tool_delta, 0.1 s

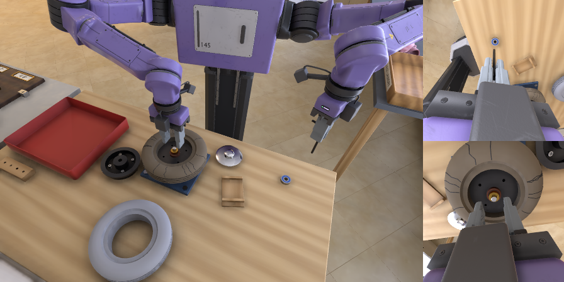R -103 509 474, 0 100 0, -91 0 41, 36. L 271 411 408, 0 100 0, -73 0 -68, 8. Base. Camera 637, 1 73 68, 100 -2 0

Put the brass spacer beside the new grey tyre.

R500501535 L500500500500500500492 B500500500
